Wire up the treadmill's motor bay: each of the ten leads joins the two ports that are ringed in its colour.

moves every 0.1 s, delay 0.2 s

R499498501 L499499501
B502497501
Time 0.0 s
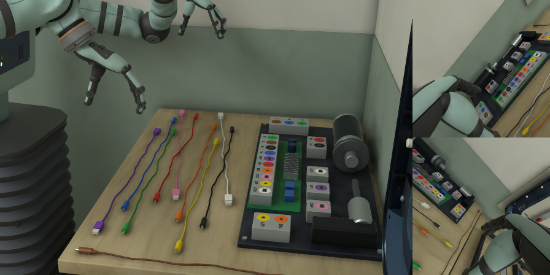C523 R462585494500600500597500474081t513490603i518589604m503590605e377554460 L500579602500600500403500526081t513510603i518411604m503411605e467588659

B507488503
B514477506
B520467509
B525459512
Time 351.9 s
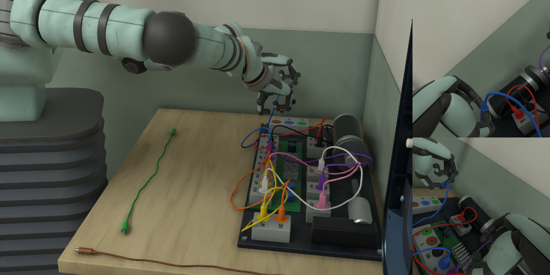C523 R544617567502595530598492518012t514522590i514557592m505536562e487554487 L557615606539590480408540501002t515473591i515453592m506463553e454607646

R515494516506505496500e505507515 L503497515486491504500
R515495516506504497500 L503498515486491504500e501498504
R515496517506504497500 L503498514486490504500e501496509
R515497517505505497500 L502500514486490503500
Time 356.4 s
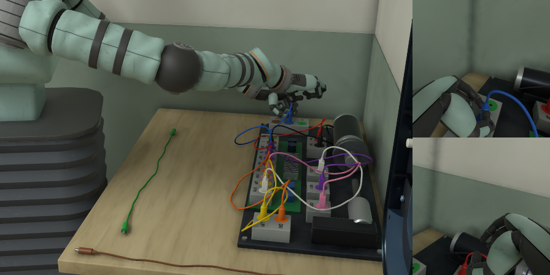C523 R566617589528579555596475487012t514522590i514557592m505536562e489573510 L562642623545565439419501442002t516473592i516453592m506463553e450610648

hold
hold
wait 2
L499497500t501480487i504519487
L499495500t500496498i501504498
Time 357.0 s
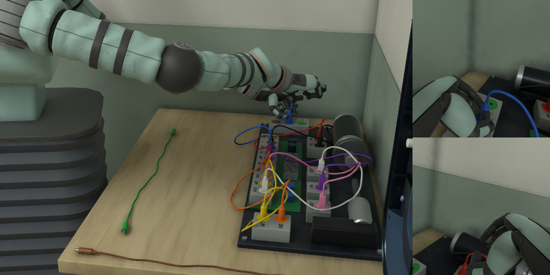C523 R567617589528579555596475487012t514522590i514557592m505536562e489573510 L562643623545565439419501442002t516473592i515453592m506463553e450610648

Lt500501500i500499500
L497493501t501502500i500498500
L489484509t501502500i500497500
L481474518501500500500t501502499i500497499
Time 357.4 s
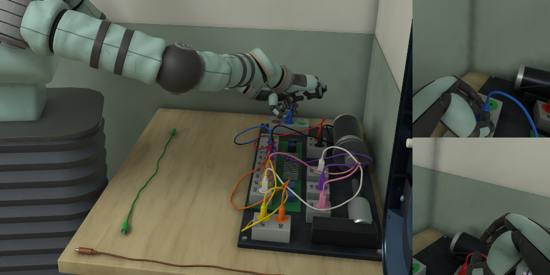C523 R567617589528579555596475487012t514522590i514557592m505536562e489573509 L562642624545565439419501442004t515474592i516453592m506463553e450611649

L478468520503501501500t499505499i499493499m500501503
L478465518506502502500i499493500m500501506
L482462513508504503500t498502499i499495500m500501506
L487462508509504504500m500500505
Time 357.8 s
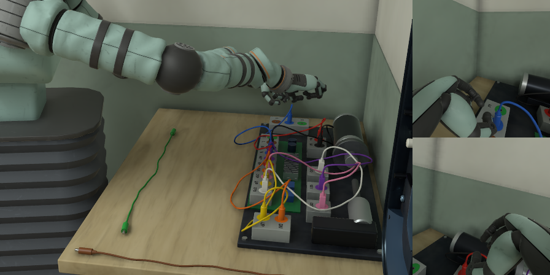C523 R567617589528579555596475487012t514522590i514557592m505536562e489573509 L554631631544568441418502442009t516477591i515447592m506463555e443613657

L492475503506503503500m500499504
L497490500t500499500
L499497500
hold
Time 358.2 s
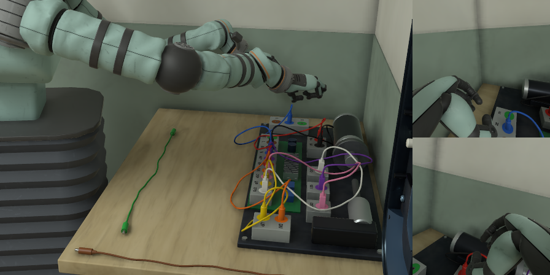C523 R567617589528579555596475487012t514522590i514557592m505536562e489573509 L550619634538575446416504446012t514478591i514444592m506463561e444610661

hold
B492496500
B479490500
B466483499
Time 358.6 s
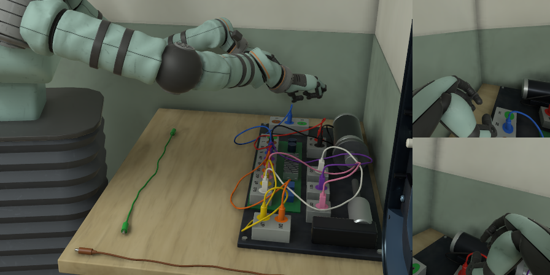C523 R567617589528579555596475487012t514522590i514557592m505536562e487573509 L550620634538575446416504446012t515478591i514444592m506463562e442610661

B457478499
B452476499
B452477500
B459480500
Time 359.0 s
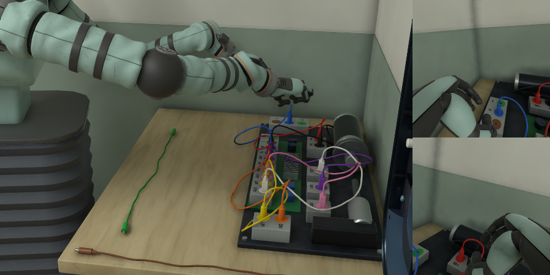C523 R552616580528579555596475487012t514522590i514557592m505536562e471573497 L535619624538575446416504447012t515478591i514444592m506463562e426611650

B470486499
B485493499
hold
hold
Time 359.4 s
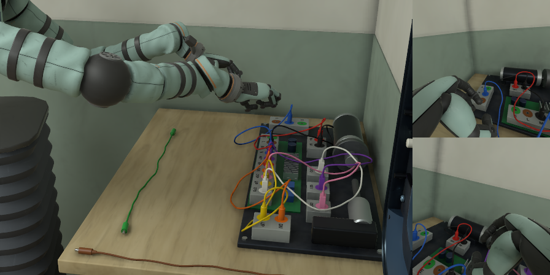C523 R535616569529578555596474487012t514522590i514557592m505536562e458573491 L518618614538575446415505447012t515478591i514444592m506463562e414610642

hold
hold
hold
hold
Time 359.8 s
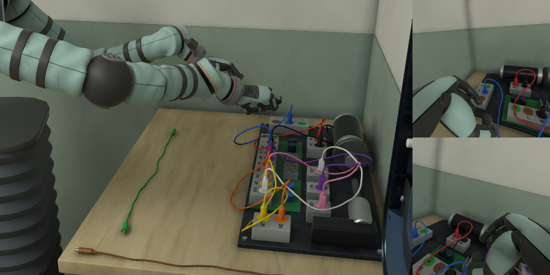C523 R538618571528579555596475487012t514522590i514557592m505536562e458573491 L521620616537575445415504447012t515478591i514444592m506463562e414610642

hold
hold
hold
R498499499499500500500t500499500i500501499 L499499500501501500500i500499500
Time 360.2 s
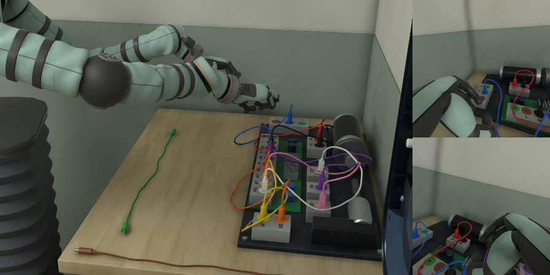C523 R536616570528579555596475487012t514522590i514557592m505536562e458573490 L519619615538575446415504447012t515478591i514444592m506463562e414610642

R492499494493501503500t500497500i500503499 L496498499507503501500t499503500i499497500
R485500488486503505500 L494498499513506503500
R475503479483503506500 L491500501515507504500i500498500
R466506472483502507500e500488479 L488502502516507504500
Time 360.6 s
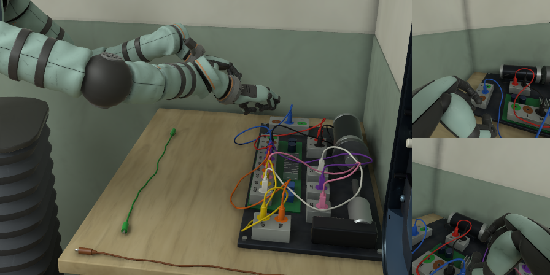C523 R535617568527583549596476487014t514521590i514558591m505536562e459570489 L519620615535579450414507450014t514479591i514442592m506463562e415609644

R462508468485502507500e498490475 L485504502516508504500
R460509466486503506500e496493474 L482506503516508504500
R460509465487502505500e495495475 L479507504515508504500
R460510465487502505500e493496475 L476508505515508504500
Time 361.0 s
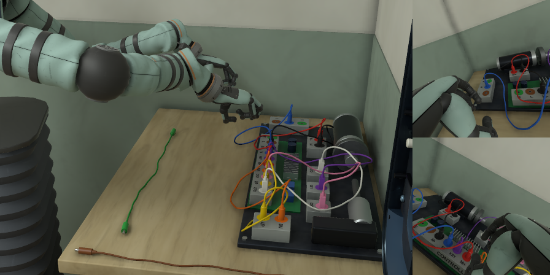C523 R520621555521594527598482489016t514520590i514560591m505536562e458566478 L513622617525591467408512462016t514481591i514441592m506463562e413608647

R460510465488502505500e493497478 L475510505516507504500
R460511465489502505500e492497479 L475511506516507504500
R460512465489502505500 L475512506515508504500
R461512465488502505500 L475513506515508504500
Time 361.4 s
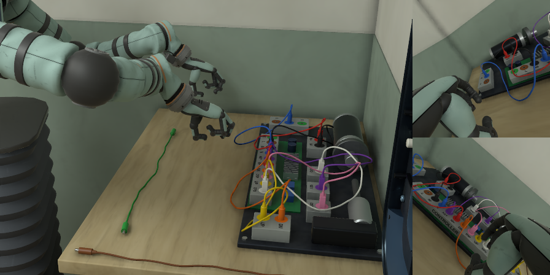C523 R503626540515598509598486489016t514520590i514560591m505536562e454565467 L503627620517598487404514476016t514481591i514441592m506463562e408609652

R461513466488502505500 L475514505516507505500
R461513466488502505500 L476514505516507505500
R461515466488503506500e493502488 L478514504515508504500
R461516467487503506500e494503491 L480514504515508504500
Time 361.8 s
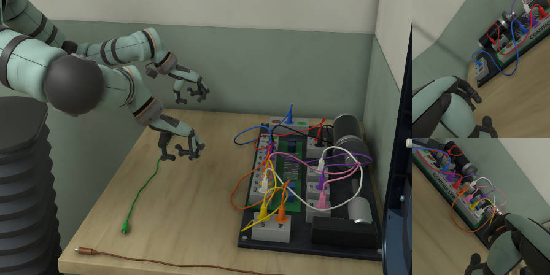C523 R486631524509599492599490488016t514520590i514560591m505536562e450566459 L492633623510599510401511490016t514481591i514441592m506463562e402609656

R462517467485503506500e495507495 L483514503516507504500
R465518470483503507500 L486514502516507504500
R473519478482503507500 L490514501515507504500
R482518486484503506500 L494512500514507504500
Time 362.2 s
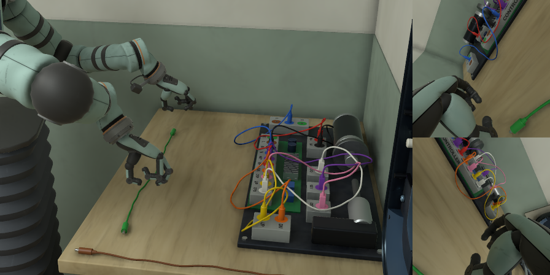C523 R470639509500596472599496485016t514520590i514560591m505536562e448568456 L484640625507595532400506504016t514481591i514441592m506463562e399610657

R490511493490502504500 L497507500509504503500
R496503498496501502500 L499502500
R499499500
hold
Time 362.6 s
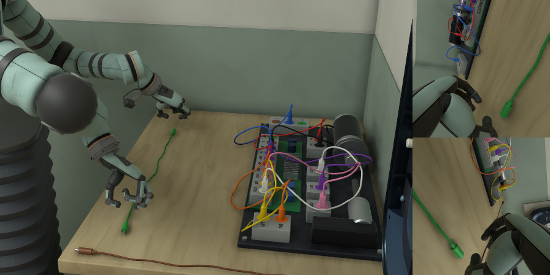C523 R463645503492589454599500483016t514520590i514560591m505536562e449572461 L482645626505588547401500512016t514481591i514441592m506463562e400610657

hold
hold
R498504500495497500500 L498506499508501498500
R497508500490494501500 L497513498516502497500
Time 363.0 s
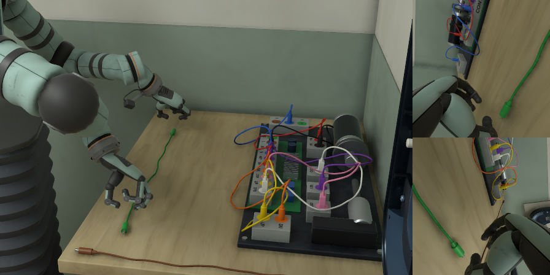C523 R463645503492588454598500483016t514520590i514560591m505536562e449572461 L482645626505588546401500512016t514481591i514441592m506463562e400610657

R497510500488492501500 L497516497518502497500
R498510500487492501500 L497516497516502497500e505504490
R497510500488493501500 L498514498510501498500e504501494
R497510501489493501500 L499511500
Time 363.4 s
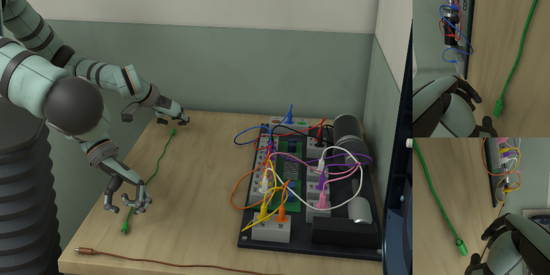C523 R463649503496581441600499492016t514520590i514560591m505536562e451577467 L481651626510576564401500515016t514481591i514441592m506463562e401612652

R497510500493496501500 L499508500
R498510500 L499505500
R499508500
R499505500
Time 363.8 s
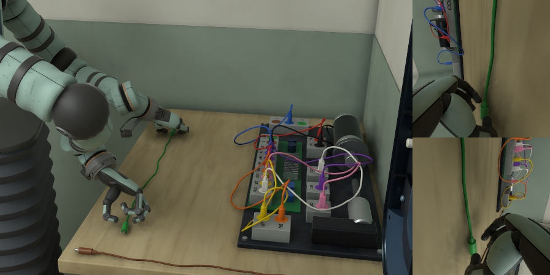C523 R462654502499572430600500499016t514520590i514560591m505536562e451581472 L481656626511572569401501515016t514481591i514441592m506463562e401613651

R499502500 Lt501500500
hold
Ri500500501
Rt501500501
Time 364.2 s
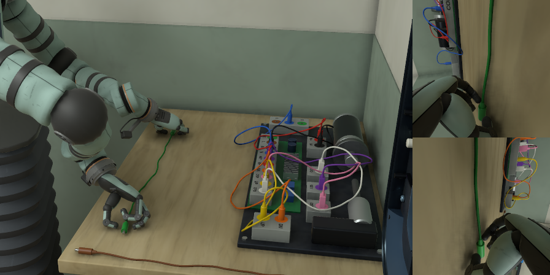C523 R462656502499572431600500499016t514519590i514559591m505536562e450582472 L481656626511572568401501515016t513480591i514441592m506463562e401613651

Rt501502501i500498501 Lt501497500i500503500
Rt501505500i501495500 Lt501495500i500505500
R499498499 L499498499
Ri501495500 Li501505500
Ri500495500 L499498500i501505500
Rt500501500i500495500 Lt501498500i501505500
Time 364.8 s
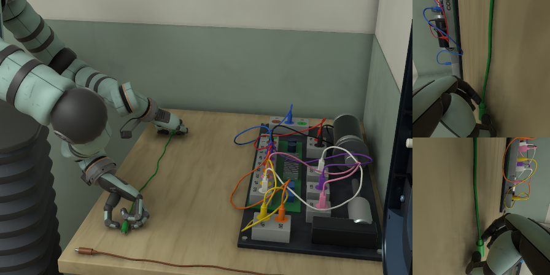C523 R462656502499572431600500499009t514524590i515555591m505536562e450582472 L481656625511572568401500515009t514476591i515446592m506463562e401613651

R499499500t500502500i500495500 Lt500498500i500505500
Rt500502500i500495500 Lt500497500i500505500
Rt500503500i500495500 Lt500497500i500505500
R499499500t500503500i501495500 Lt501499498i501503498
